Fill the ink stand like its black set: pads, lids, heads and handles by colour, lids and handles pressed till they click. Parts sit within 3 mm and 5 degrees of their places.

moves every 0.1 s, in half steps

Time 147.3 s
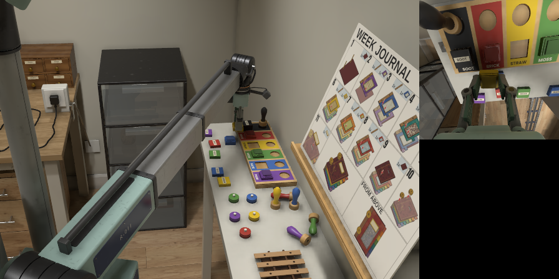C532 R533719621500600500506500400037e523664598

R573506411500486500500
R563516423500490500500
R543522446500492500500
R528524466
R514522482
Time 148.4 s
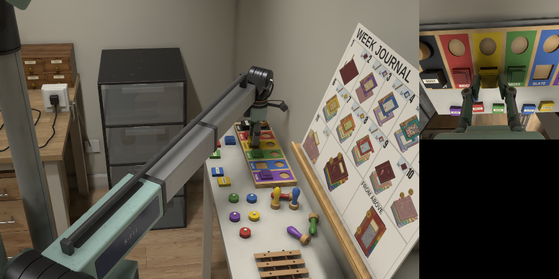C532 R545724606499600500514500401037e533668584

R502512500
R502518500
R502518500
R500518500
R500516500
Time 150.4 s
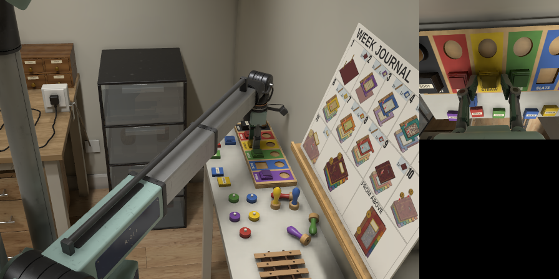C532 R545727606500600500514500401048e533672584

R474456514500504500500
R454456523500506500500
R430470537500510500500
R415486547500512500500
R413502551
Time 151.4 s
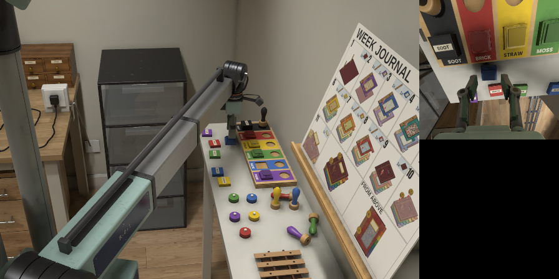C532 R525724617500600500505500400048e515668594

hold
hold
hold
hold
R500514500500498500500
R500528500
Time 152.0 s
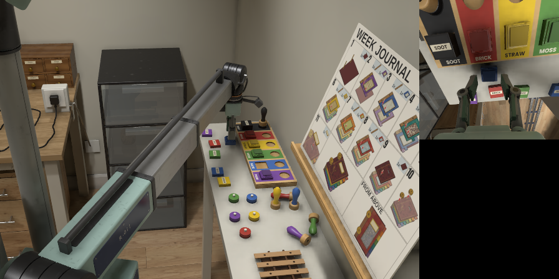C532 R525726617500600500506500400048e515670594

R500536500
R500534500
R500524500
R500514498500498500480
hold
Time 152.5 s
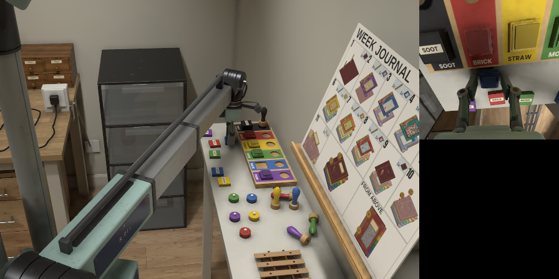C532 R525731617500600500506500400048e515675594

R500502500
R500502500
hold
hold
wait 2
R504488486
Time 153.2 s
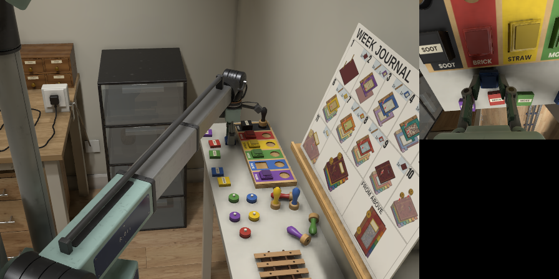C532 R525731617500600500507500400037e515675594

R512472470
R525454442500498500500
R539444416
R551444393500496500500
R561448379500494500500
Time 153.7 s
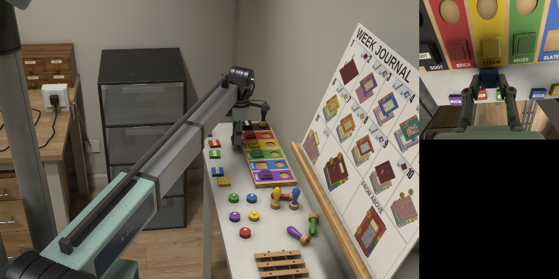C532 R530724606500600500508500400037e519668584

R571462373500492500500
R577478373
R579494381498494500500
R573506393
R557518419498496500500
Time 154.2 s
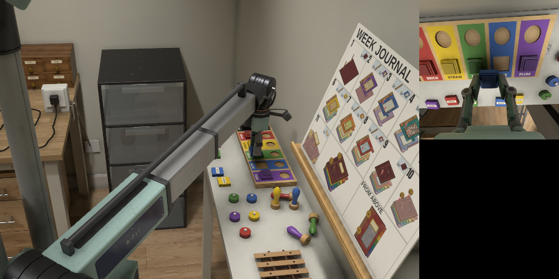C532 R545720581500600500513500401037e531664561

R541524446
R524524470
R512520486
R504514496
hold
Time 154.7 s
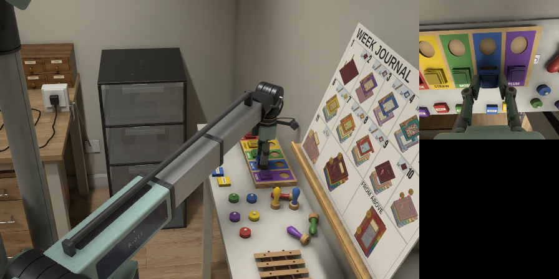C532 R549723575500600500514500401037e536668555

R500504500
hold
hold
R500506500
R500512500
R500516502
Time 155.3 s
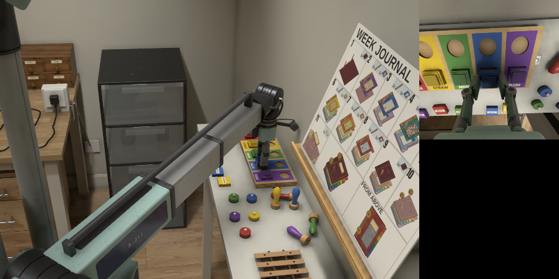C532 R549725575500600500514500401037e536669555

R500518502
R500518500
R500516500
R500512500
hold
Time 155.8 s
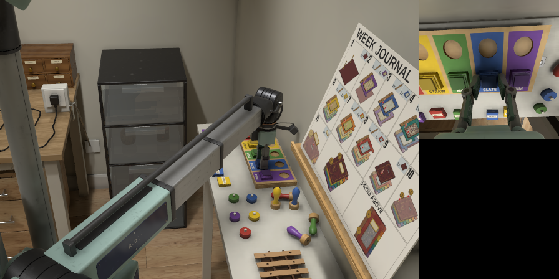C532 R549728576500600500514500401037e536672555

hold
R500502500500500500511
R500500500
hold
R500498500
hold
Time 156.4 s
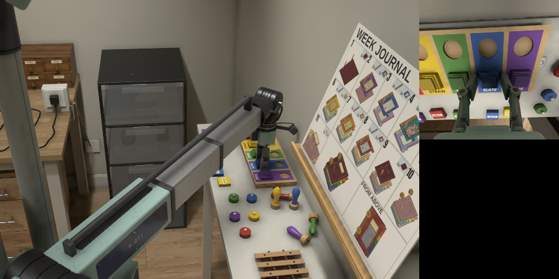C532 R549728576500600500514500401048e536672555

hold
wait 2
R494484502
R486468506
R462460516
R436464529500502500500
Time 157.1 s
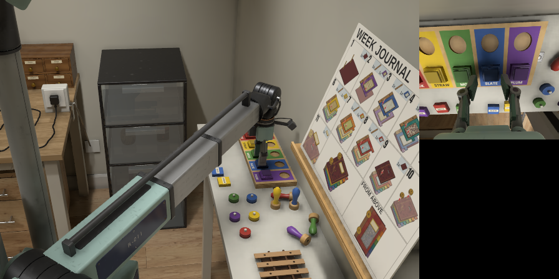C532 R547724576500600500513500401048e534669556

R406480543500504500500
R387492553500506500500
R375502561500508500500
R373508565500508500500
R379512563
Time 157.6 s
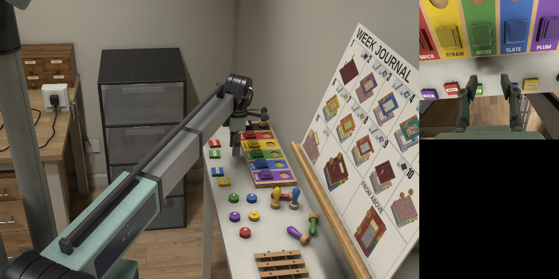C532 R527722586500600500510500400048e516667564

R391514557500506500500
R417516545
R442518531
R468518518
R484518508
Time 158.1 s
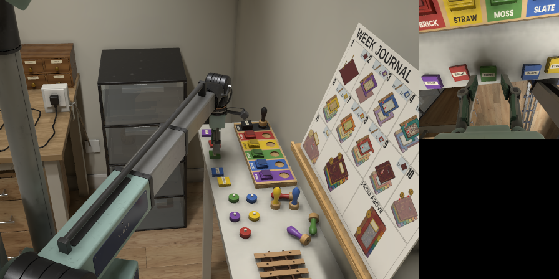C532 R511725595500600500507500400048e501670572

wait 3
R500500500
hold
hold
R500514500
R502528500
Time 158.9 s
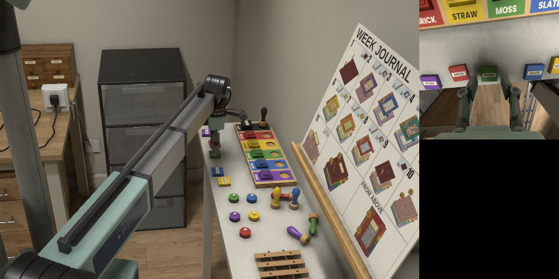C532 R510727595500600500507500400048e501671572

R502536500
R502532500
R500522500
R500512500500500500480
R500506500
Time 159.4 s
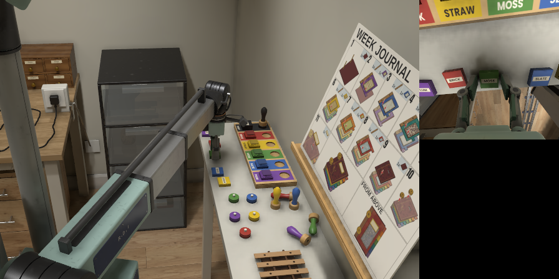C532 R510732595500600500507500400048e501676572

hold
R500502500
hold
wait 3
R512486498
R530470494
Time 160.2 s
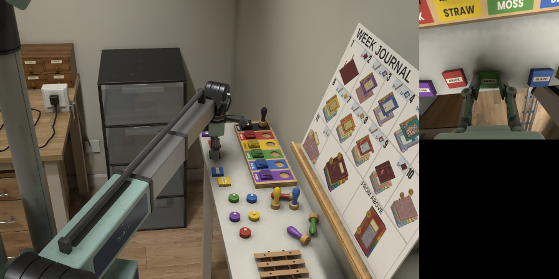C532 R510732595500600500507500400037e501676572

R562454489500498500500
R592446485500496500500
R618448485500492500500
R632450484500492500500
R632460484500492500500
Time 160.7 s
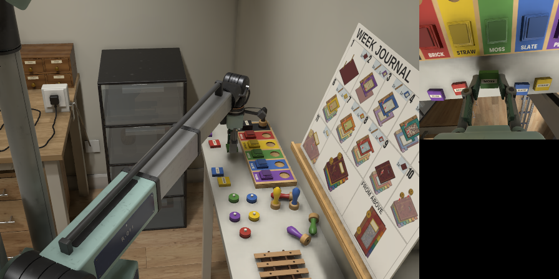C532 R528723593500600500510500401037e517668570

R624472487500492500500
R600488491
R572500493
R540508498
R520512498
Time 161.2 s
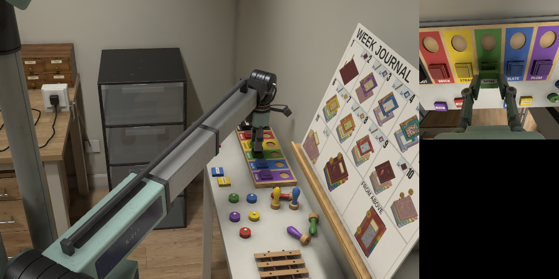C532 R546720591499600500514500401037e533665570

hold
R502506500
hold
hold
hold
R500508500
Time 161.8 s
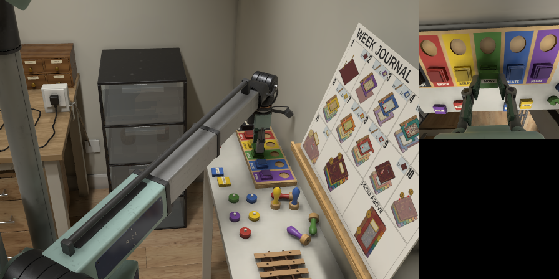C532 R547721591500600500514500401037e534666570

R502516500
R502522500
R502524500
R500522500
R500520500
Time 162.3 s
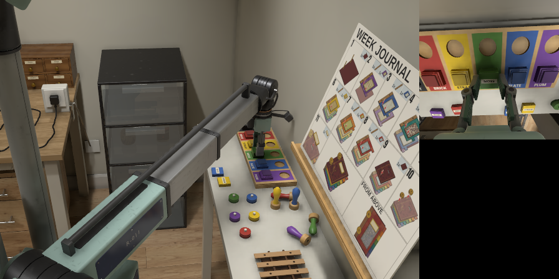C532 R547725591500600500514500401037e534669570

R500518500
R500522500
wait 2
R500514500
R500510500
R500506500
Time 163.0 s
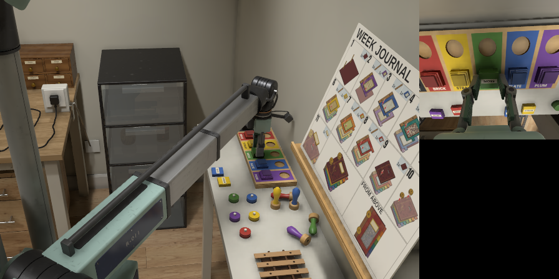C532 R547725591500600500514500401037e534670570

R500502500
hold
hold
R500500500500500500511
hold
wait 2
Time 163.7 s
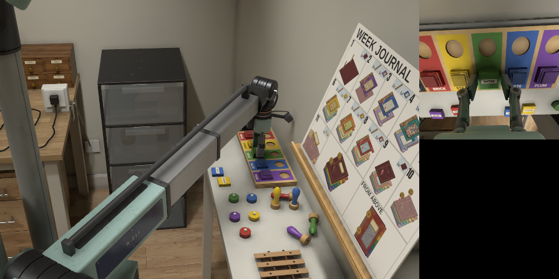C532 R547726591500600500514500401048e534670569

hold
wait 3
R492486502
R482474504
R458470512500498500500
R432476521
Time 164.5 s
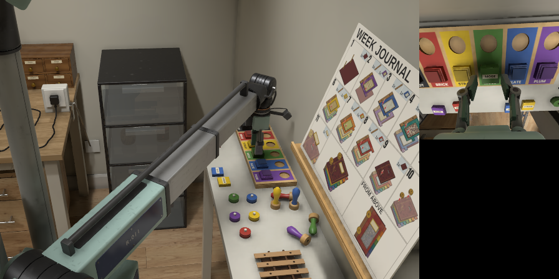C532 R545722591500600500514500401048e532667570

R406490535500496500500
R387500551500494500500
R379508565500492500500
R381512575500492500500
R391514577
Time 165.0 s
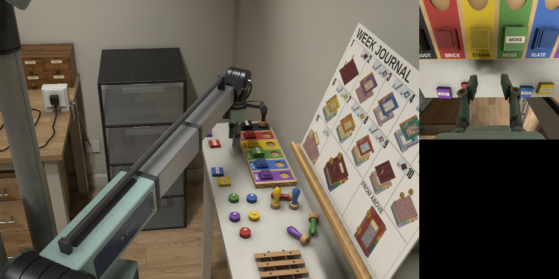C532 R527722599500600500517500401048e514667578

R407516573
R429518559
R450518543
R472518524
R486514512
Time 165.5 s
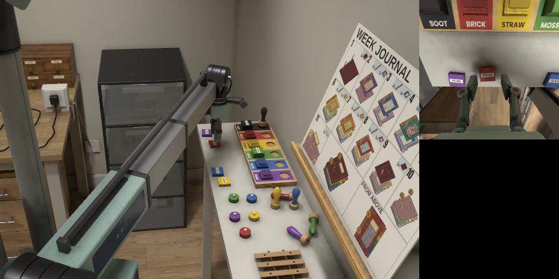C532 R511725612500600500519500402048e502670589

R496510504
hold
hold
hold
R500514500
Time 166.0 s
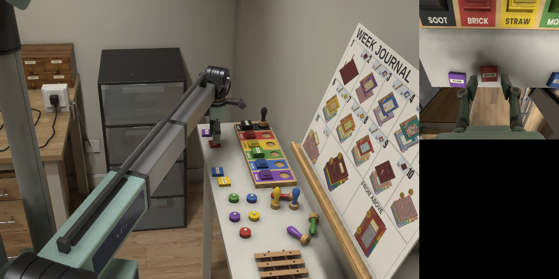C532 R510727612500600500519500402048e502671589

R500528500500498500500
R500536500
R500534500
hold
R500512500500500500480
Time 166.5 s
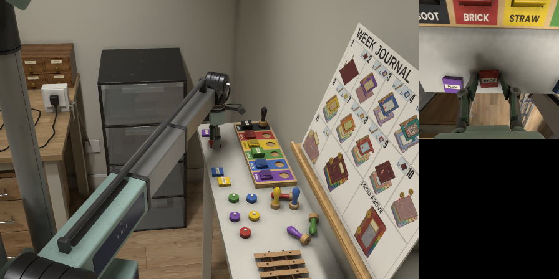C532 R510732612500600500520500402048e502676589

hold
R500504500
hold
hold
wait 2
R512488502
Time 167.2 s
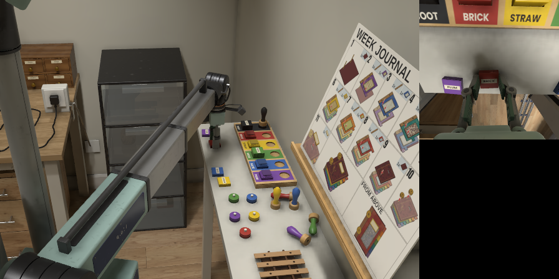C532 R510732612500600500520500402037e502676589

R526472504
R556454509500502500500
R582446517500504500500
R608448527500506500500
R622452533500508500500
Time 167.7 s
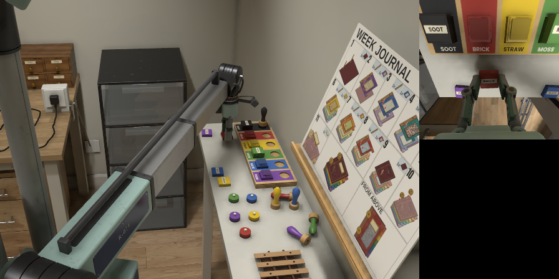C532 R524724615500600500518500402037e512669592

R620460535500508500500
R608472535
R584486529500504500500
R558498521
R532508512
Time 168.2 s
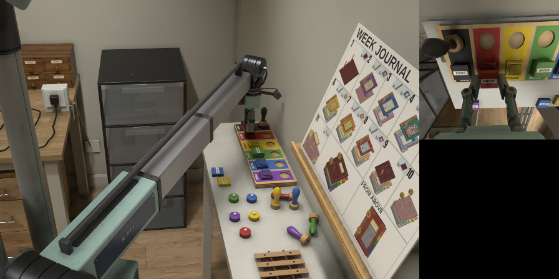C532 R541720621499600500514500401037e530665599

R514512506
hold
R502506500
hold
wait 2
R500508500
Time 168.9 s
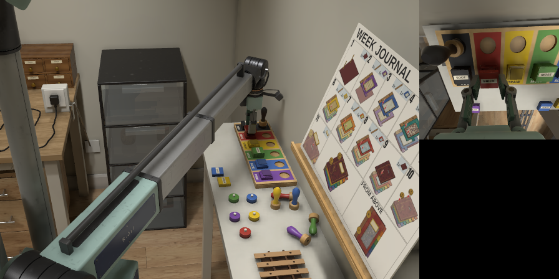C532 R543721621500600500514500401037e532666599

R502514500500502500500
R502522500
R502522500
R500522500
R500520500
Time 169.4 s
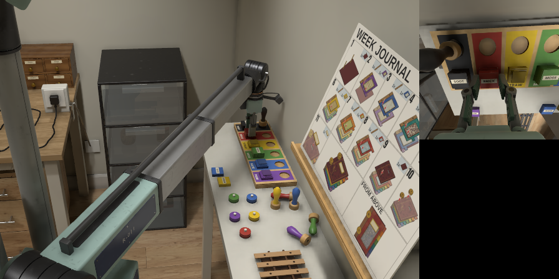C532 R543725621500600500513500401037e532669599

R500518500
R500522500
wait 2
R500514500
R500510500
R500506500
R500502500
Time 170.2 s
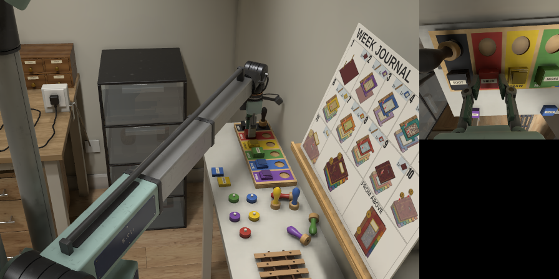C532 R543725621500600500513500401037e532670599

hold
hold
R500500500500500500511
hold
hold
hold
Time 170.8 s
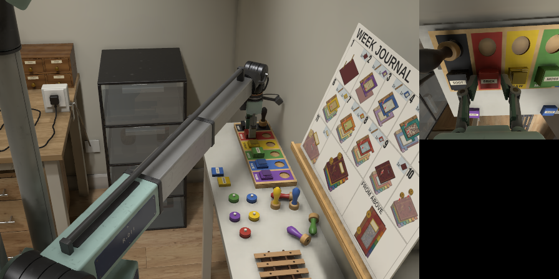C532 R543726621500600500513500401048e532670599

hold
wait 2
R492486500
R480474498
R452466499500504500500
R424470499500508500500
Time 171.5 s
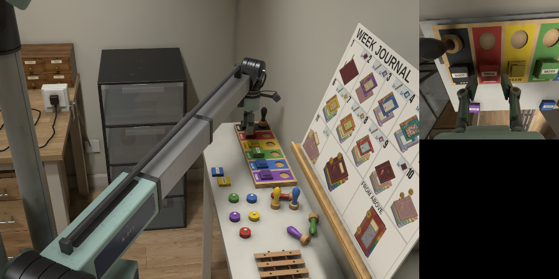C532 R539722621500600500512500401048e530667599

R396482505500512500500
R378492513500514500500
R370504525500512500500
R370512537500510500500
R382520543
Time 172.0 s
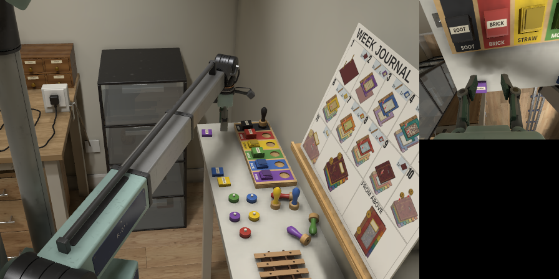C532 R518721624500600500505500400048e509666601

R400524543500504500500
R426524535
R450524525
R474520512
R488516506
